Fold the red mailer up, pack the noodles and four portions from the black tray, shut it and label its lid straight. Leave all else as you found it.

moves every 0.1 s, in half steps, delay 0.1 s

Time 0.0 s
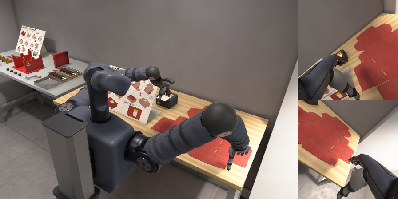C530 R602694451500600500553500585096t515488623i521606624m504606625r487607622l472604602e553594383 L526671548500600500447500415096t515512623i521394624m504394625r487393622l472396602e439645552

hold
B495500500
B483500500
B468500500
B455500500
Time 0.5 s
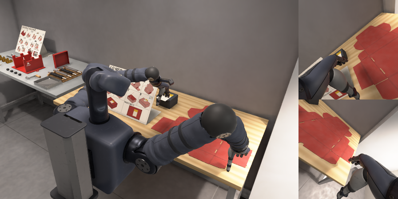C530 R600695447499600499553501585096t515488623i521606624m504606625r487607622l472604602e551594381 L524672545500600499447499415096t515512623i521394624m504394625r487393622l472396602e438645550

B448500500
B447500500
B453500500
B464500500
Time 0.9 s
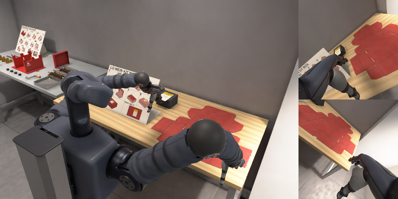C530 R588694428500600500553500585096t515488623i521606624m504606625r487607622l472604602e540593363 L512670524500600500447500415096t515512623i521394624m504394625r487393622l472396602e426645532

B478500500
B492500498
B500500491
B502500481
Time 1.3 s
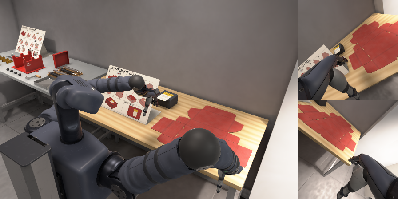C530 R584694420500600500554500584096t515488623i521606624m504606625r487607622l472604602e534594354 L508671518500600500446500416096t515512623i521394624m504394625r487393622l472396602e421645523

B501500470
R499498494 L500496493 B500500460
R499498494 B499500452
R501500496 B500500444
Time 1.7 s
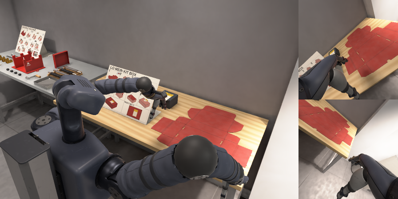C530 R585694406500600500562500579096t515488623i521606624m504606625r487607622l472604602e530593346 L520671510500600500438500421096t515512623i521394624m504394625r487393622l472396602e431645524

B500500437
B500500430
L501500498 B500500426
B500500422
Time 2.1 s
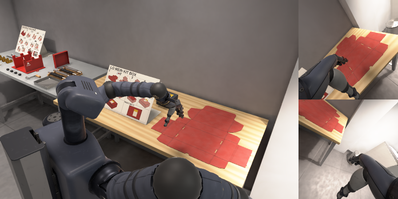C530 R583694376500600500576500565096t515488623i521606624m504606625r487607622l472604602e518594328 L540671491500600500424500435096t515512623i521394624m504394625r487393622l472396602e454645522

L501500498 B500500421
B500500420
B500500421
B500500422
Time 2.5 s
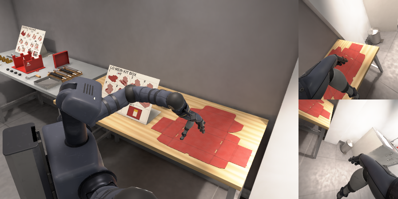C530 R573694340500600500589500545096t515488623i521606624m504606625r487607622l472604602e499594310 L558671463500600500411500455096t515512623i521394624m504394625r487393622l472396602e482645513

B500500426
B500500431
B500500438
B500500445
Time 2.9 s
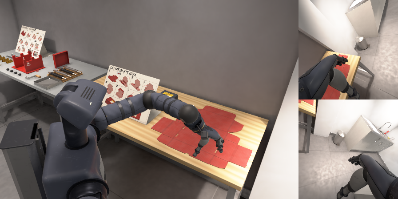C530 R557694311500600500597500525096t515488623i521606624m504606625r487607622l472604602e477594298 L569671434500600500403500475096t515512623i521394624m504394625r487393622l472396602e506645499

L498500502 B500500453
B500500462
R500500502 L501500504 B500500471
L501500504 B500500482
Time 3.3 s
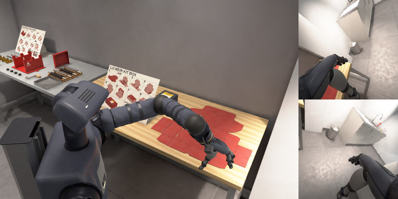C530 R544694296500600500599500512096t515488623i521606624m504606625r487607622l472604602e462594292 L572671416500600500401500488096t515512623i521394624m504394625r487393622l472396602e520645487

R501498504 B501500492
R503498503 L499500504 B506500499
B517500501
B530500501
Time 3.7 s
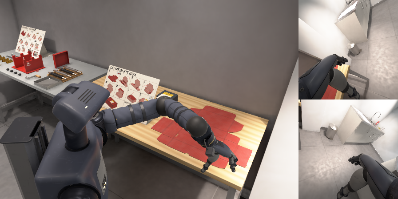C530 R543694294500600500600500509096t515488623i521606624m504606625r487607622l472604602e459594292 L573670413500600500400500491096t515512623i521394624m504394625r487393622l472396602e524645485

B541500500
R506504500 B551500500
B558500500
B562500500
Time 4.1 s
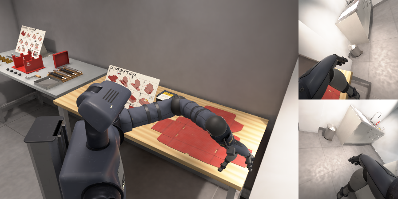C530 R562694295500600500600500509096t515488623i521606624m504606625r487607622l472604602e476594293 L593671415500600500400500491096t515512623i521394624m504394625r487393622l472396602e540645487

B563500500
B561500500
B556500500
B549500500
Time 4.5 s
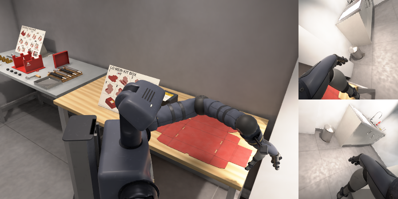C530 R589694298500600500600500509096t515488623i521606624m504606625r487607622l472604602e503593296 L620671417500600500400500491096t515512623i521394624m504394625r487393622l472396602e567645489

B539500500
B527500500
B514500500
B504500503
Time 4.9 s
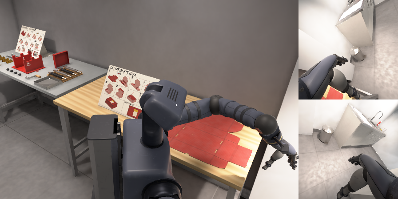C530 R605694299499600500600500509096t515488623i521606624m504606625r487607622l472604602e520593298 L635671419500600500400500491096t515512623i521394624m504394625r487393622l472396602e584645491

B499500510
B499500521
B500500532
R505502503 B500500542
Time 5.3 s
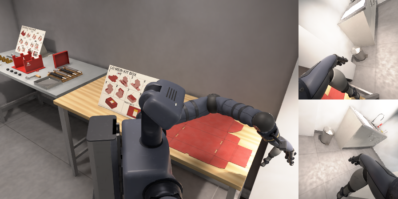C530 R608694304500600500599500513096t515488623i521606624m504606625r487607622l472604602e524593298 L634671424500600500401500487096t515512623i521394624m504394625r487393622l472396602e583645493

R503500504 L501500504 B500500550
B500500558
R498498502 L498498502 B500500565
B500500570
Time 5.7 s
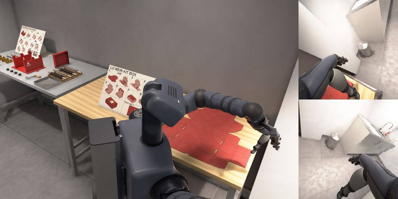C530 R624694323500600500596500529096t515488623i521606624m504606625r487607622l472604602e540593304 L629671446500600500404500471096t515512623i521394624m504394625r487393622l472396602e569645505

R502500502 B500500575
L498500502 B500500578
B500500580
R498498502 B500500580
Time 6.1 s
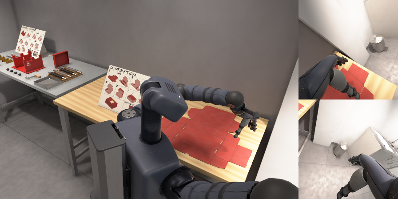C530 R639694355500600500587500550096t515488623i521606624m504606625r487607622l472604602e562593316 L617671476500600500413500450096t515512623i521394624m504394625r487393622l472396602e545645519

B500500579
L500500500 B500500577
B500500573
B500500568
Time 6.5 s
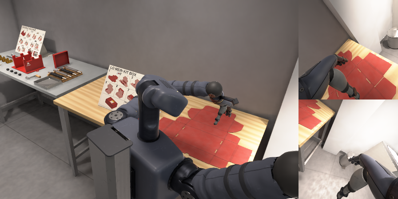C530 R647694390500600500573500569096t515488623i521606624m504606625r487607622l472604602e581593335 L597671503500600500427500431096t515512623i521394624m504394625r487393622l472396602e517645528

B500500561
B500500554
R499500497 L501500498 B500500545
B500500536
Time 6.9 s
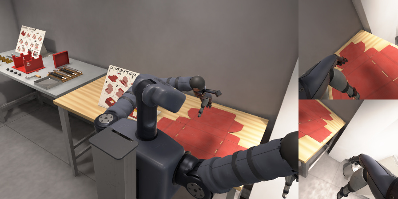C530 R648694417500600500559500581096t515488623i521606624m504606625r487607622l472604602e593593352 L578671519500600500441500419096t515512623i521394624m504394625r487393622l472396602e494645530

B500500526
R502500497 L501500498 B500500516
R501500496 L502500497
hold
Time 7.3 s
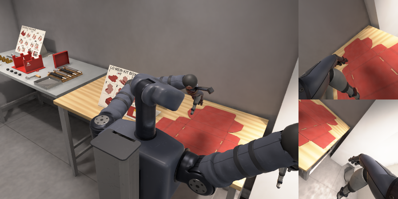C530 R647694428500600500553500585096t515488623i521606624m504606625r487607622l472604602e597593360 L570671525500600500447500415096t515512623i521394624m504394625r487393622l472396602e483645529

hold
hold
hold
E503503
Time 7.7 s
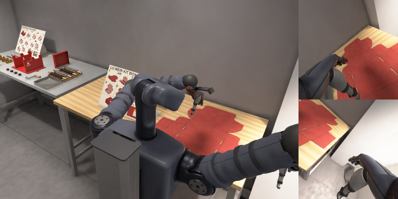C530 R647694427500600500553500585096t515488623i521606624m504606625r487607622l472604602e597593360 L571671524500600500447500415096t515512623i521394624m504394625r487393622l472396602e484645529

E520519
E544542
E562559
E558556
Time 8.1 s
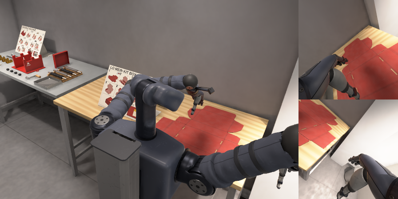C530 R647694427500600500554500584096t515488623i521606624m504606625r487607622l472604602e597593360 L571671524500600500446500416096t515512623i521394624m504394625r487393622l472396602e484645529

E538537
hold
hold
hold
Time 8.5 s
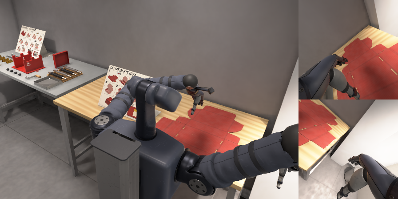C530 R647694427500600500554500584096t515488623i521606624m504606625r487607622l472604602e597593360 L571671524500600500446500416096t515512623i521394624m504394625r487393622l472396602e484645529

hold
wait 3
R501500502502500499500
R504498509506498498500
R509498516510496497500
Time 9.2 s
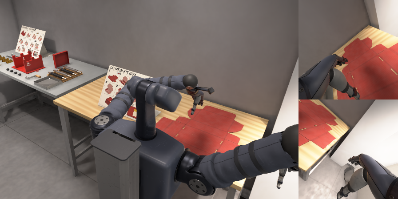C530 R647694427500600501553499585096t515488623i521606624m504606625r487607622l472604602e597594360 L571671524500600500446500416096t515512623i521394624m504394625r487393622l472396602e484645529

R512498521514496495500
R517498527517496493500
R520496535520496490500
R524494540523494488500
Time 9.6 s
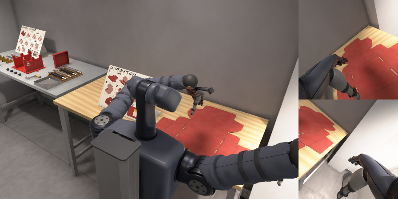C530 R650694433504599512550487585096t515488623i521606624m504606625r487607622l472604602e601599355 L571671524500600500446500416096t515512623i521394624m504394625r487393622l472396602e484645529

R528492542526496488500
R532494544528498487500
R535492549528500484500e539576472
R535492551528502484500e540588473
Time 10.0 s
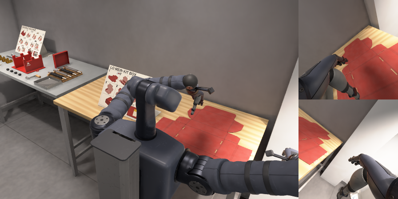C530 R657692443513594531546466582096t515488623i521606624m504606625r487607622l472604602e608611349 L571671524500600500446500416096t515512623i521394624m504394625r487393622l472396602e484645529

R537494555527504483500e542600480
R535498556525506484500e541604492
R534500557524510485500e540606503
R531504559519510486500e537612510
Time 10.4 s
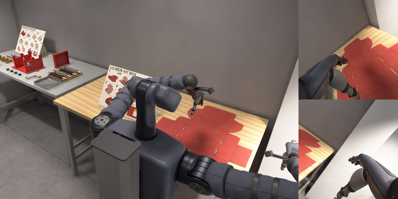C530 R665691456524584548544446572096t515488623i521606624m504606625r487607622l472604602e617631345 L571671524500600500446500416096t515512623i521394624m504394625r487393622l472396602e484646529

R524506564515510489500e536612526
R518512569511510495500
R507516571508508497500e528606549
R498518576503506498500
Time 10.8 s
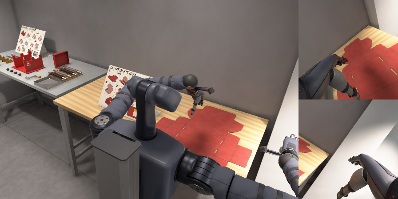C530 R670693470533577554546437562096t515488623i521606624m504606625r487607622l472604602e624655350 L571671524500600500446500416096t515512623i521394624m504394625r487393622l472396602e484645529

R487516581499502498500
R477520584496498501500e512586575
R466516586494496502500e507578579
R455514584494492505500e503568582
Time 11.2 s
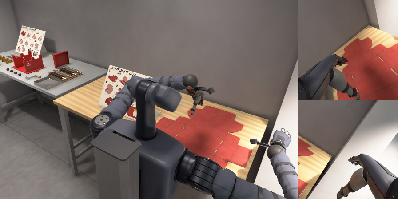C530 R667697488532578553546438563096t515488623i521606624m504606625r487607622l472604602e628675365 L571671524500600500446500416096t515512623i521394624m504394625r487393622l472396602e484645529

R447508583491488504500e498556583
R443506578490486503500e494548581
R438502575491484501500e493538576
R438498567491482501500e492530570
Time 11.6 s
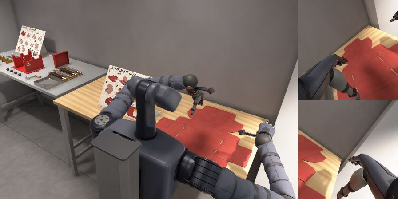C530 R655699505525583550542444572096t515488623i521606624m504606625r487607622l472604602e628688383 L571671524500600500446500416096t515512623i521394624m504394625r487393622l472396602e484645529

R439494559493482500500e490524564
R445494550493484500500e488518555
R452494540496486501500e488514545
R461492531497488500500e491508536
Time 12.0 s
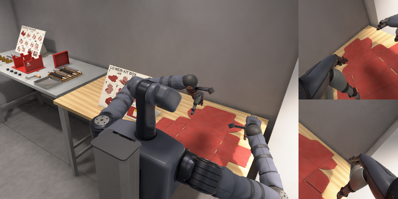C530 R642698518519586548532449580096t515488623i521606624m504606625r487607622l472604602e626693397 L571671524500600500446500416096t515512623i521394624m504394625r487393622l472396602e484645529

R471496521497490500500e494506526
R482498513
R494498505500498500500
R498498501
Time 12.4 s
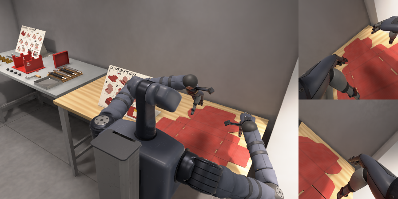C530 R636697522516587547528450582096t515488623i521606624m504606625r487607622l472604602e624695403 L571671524500600500446500416096t515512623i521394624m504394625r487393622l472396602e484646529

hold
hold
R528518504 L490514527505502496500
R553536509 L481530556511502492500
R560550511 L475544578515502489500
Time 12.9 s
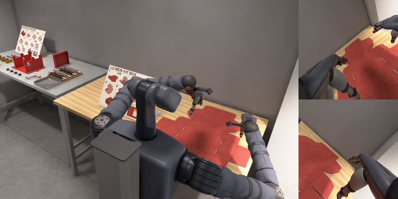C530 R640700522516587547528450582096t515488623i521606624m504606625r487607622l472604602e624694403 L569673528502600503446503416096t515512623i521394624m504394625r487393622l472396602e482646530

R551552510 L473548586516504488500
R532544504500500500500 L470550588516504488500
R513532501e497504500 L469548587518504487500e430536509
R502528499e493510497 L469548587518504487500e432534505
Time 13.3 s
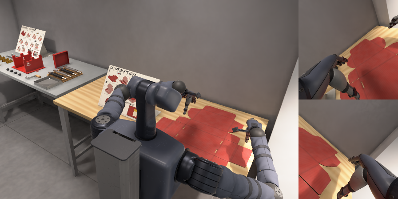C530 R649710524516587547527450582096t515488623i521606624m504606625r487607622l472604602e624695403 L564683547510598514445518419096t515512623i521394624m504394625r487393622l472396602e468655533

R499528498 L470548588518504487500e437534501
R500528500 L471550590518504487500
R500524500 L471550590516504488500
R500516500 L470550588515504487500
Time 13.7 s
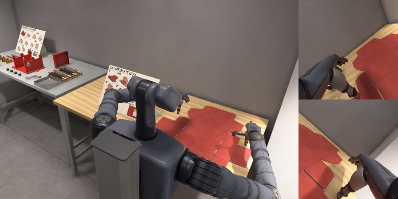C530 R650715524516587548527450582096t515488623i521606624m504606625r487607622l472604602e623697403 L558694567520594527444533424096t515512623i521394624m504394625r487393622l472396602e455662534

L470550588517504485500
L475552582516504488500
L479552570515502489500
L487546544510502493500
